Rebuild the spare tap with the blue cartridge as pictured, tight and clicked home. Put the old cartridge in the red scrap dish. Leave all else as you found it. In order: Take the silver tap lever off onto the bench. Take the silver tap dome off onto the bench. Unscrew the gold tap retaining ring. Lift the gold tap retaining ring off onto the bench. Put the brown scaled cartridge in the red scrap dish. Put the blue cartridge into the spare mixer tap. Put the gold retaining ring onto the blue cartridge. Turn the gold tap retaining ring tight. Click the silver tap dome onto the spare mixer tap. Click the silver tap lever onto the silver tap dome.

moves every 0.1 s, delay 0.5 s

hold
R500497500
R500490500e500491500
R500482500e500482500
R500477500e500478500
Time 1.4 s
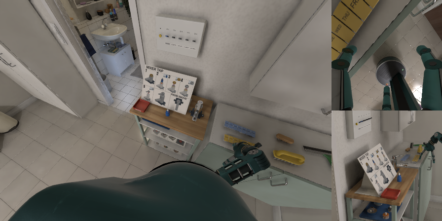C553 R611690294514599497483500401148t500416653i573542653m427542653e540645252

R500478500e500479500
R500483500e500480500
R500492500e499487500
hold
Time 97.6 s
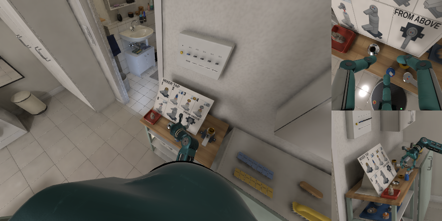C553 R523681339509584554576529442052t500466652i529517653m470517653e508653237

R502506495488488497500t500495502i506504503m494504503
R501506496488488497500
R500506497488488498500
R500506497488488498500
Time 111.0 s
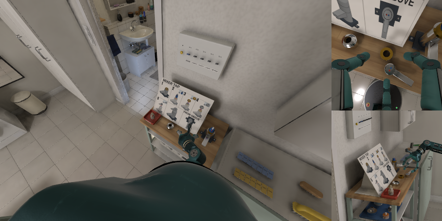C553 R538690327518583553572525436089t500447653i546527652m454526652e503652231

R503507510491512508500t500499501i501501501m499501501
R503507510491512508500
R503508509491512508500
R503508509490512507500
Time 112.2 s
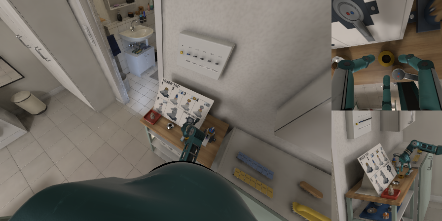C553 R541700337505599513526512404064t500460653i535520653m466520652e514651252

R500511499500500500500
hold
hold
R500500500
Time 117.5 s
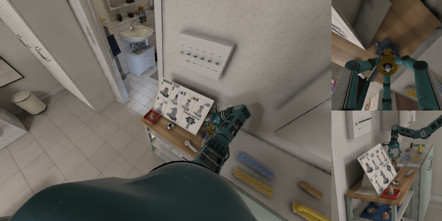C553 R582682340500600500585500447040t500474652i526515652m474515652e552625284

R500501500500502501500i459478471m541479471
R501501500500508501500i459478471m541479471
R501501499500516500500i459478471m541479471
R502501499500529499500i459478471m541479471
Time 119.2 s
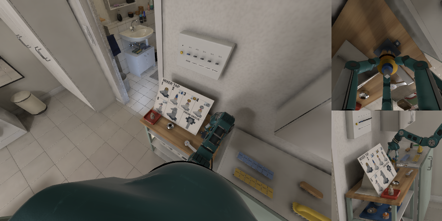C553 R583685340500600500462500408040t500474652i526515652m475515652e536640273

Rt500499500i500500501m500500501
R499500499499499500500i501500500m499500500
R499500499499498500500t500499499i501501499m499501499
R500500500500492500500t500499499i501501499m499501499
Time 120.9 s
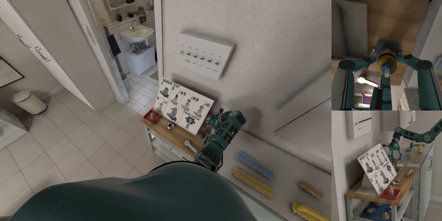C553 R583685340501600500560499420058t500463652i532518652m468518652e547631279

hold
hold
Rt500504500i498499501m502499501
Rt500506500i497498501m503498501
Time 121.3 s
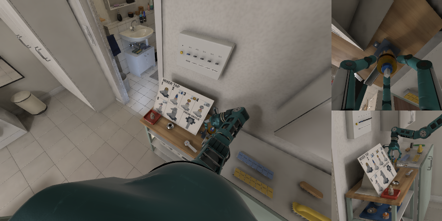C553 R583685340500600500587500451057t500464653i532518652m468518652e552624284

Ri496498500m504498500
Ri495497500m505497500
Rt500506498i493496498m507496498
Rt500511496i487493495m513493495
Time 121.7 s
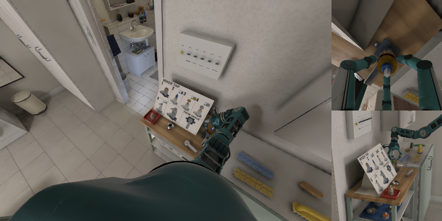C553 R583684340500600500587500451057t500464653i532518652m468518652e553624284

R500500500500504500500t500501500i499499500m502499500
R500500500500521500500t500499500
R500500500500540499500
R500500499500550499500
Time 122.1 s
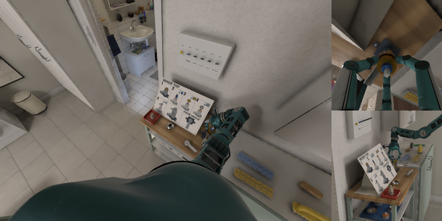C553 R583684340500600500587500451047t500469653i528516653m472516653e553624284

R499500500500552500500
R499500500500552500500t500502500m503498499
R499501500500551500500
R499501500500551499500
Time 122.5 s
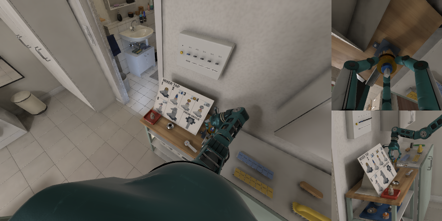C553 R583685340500600500580500440045t500470653i527515653m472516653e551626282

R500500500500548499500i498499499
R500500501501530499500t500502499
R500500501501511500500t500503499
R500500500500502500500i497498499m503498499
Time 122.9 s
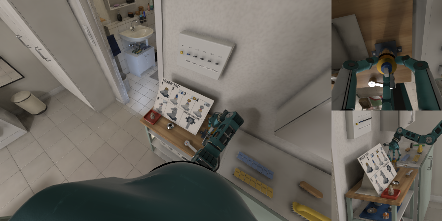C553 R583684340500600499516499401046t500469653i527515653m473516653e542637275

hold
Rt500499499i500500499m500500499
Rt500494499i504502499m496502499
R500500500500498500500t500493500m495503499
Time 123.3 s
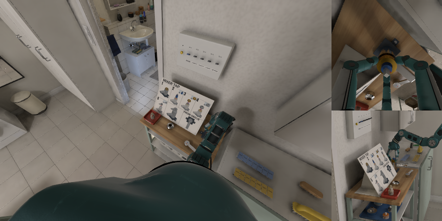C553 R583685340500600500455500411046t500469653i527516653m473515653e535640273

R500500500500491500500i504502500
R500501499500483500500t500498501m497501501
R500501499500471500500
R500500500500460500500t500501500
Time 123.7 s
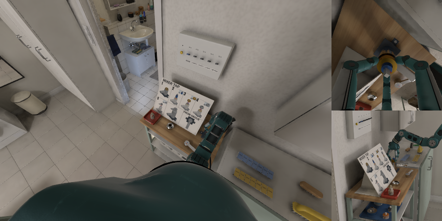C553 R583685340500600500453500412046t500469652i527516653m473516653e535640273

R501499501500454500500
R501500500500453501500
R501500500500454501500
R500499500500454500500
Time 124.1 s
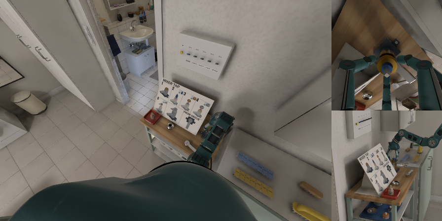C553 R583685340500600500465500406057t500462652i531518652m468518652e536640273

R500499500500454500500
R500500500500457500500
R500499501500473501500
R500499501500490501500
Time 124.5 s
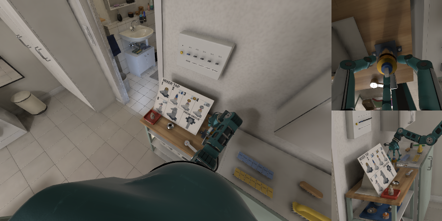C553 R583685340500600500529500404057t500463652i532518652m468519653e543636276

hold
hold
hold
hold
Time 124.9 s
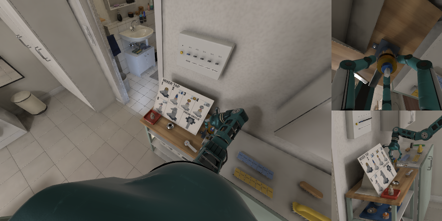C553 R583685340500600500582500443057t500463652i532518652m468519653e551626283

Rt500505500i497498501m505497500
hold
Rt500505500i496498500m505497500
Rt500503499i496498499m504498499
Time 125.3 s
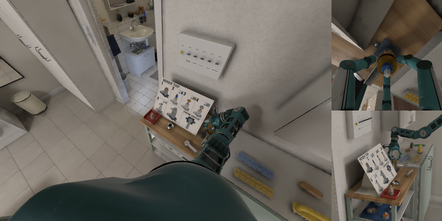C553 R583685340500600500587501451057t500463652i532518652m468519653e552624284

Rt500509497i488493495m512493495
Rt500513495i483490493m517490492
R500500500500511500500t500512496i485492494m516491493
R500500500500532499500
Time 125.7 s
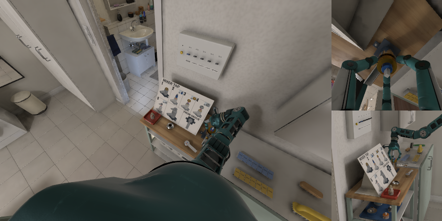C553 R583685340500600500587500451050t500468652i530517653m472516653e552624284

R500500500500547499500
R500500500500551500500i487493495m515491494
R500500500500551500500
R500500500500552500500
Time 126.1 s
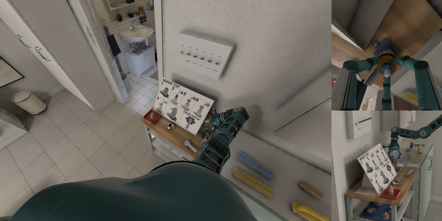C553 R583685340500600500586500449043t500471651i526515651m474515652e552624284

R499500500500552500500
R499500500500551499500
R499499500500539499500t500510497i488493496m514491495
R499499500501519500500
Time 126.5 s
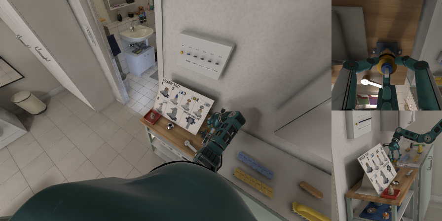C553 R583685340500600500535500406043t500471652i525515651m474515652e546633277

R500500500500505500500m513492495
Rt500509497i489494496m512492495
Rt500507498i491495497m511493496
Rt500504499i495497498m505497498
